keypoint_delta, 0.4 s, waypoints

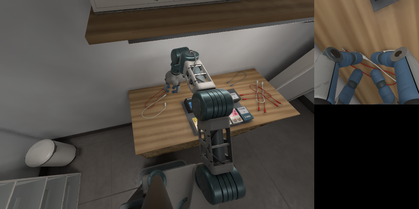R 97 577 457, -5 100 3, -82 -2 -57, 28, tips 0 -23 157, 24 0 157, 0 24 157, -24 0 157. Base. Head 78 60. Camera 698, 0 87 50, 100 0 0

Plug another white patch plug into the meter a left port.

R455565526509500500512502483i500500500m500501500r500500500 B500500500
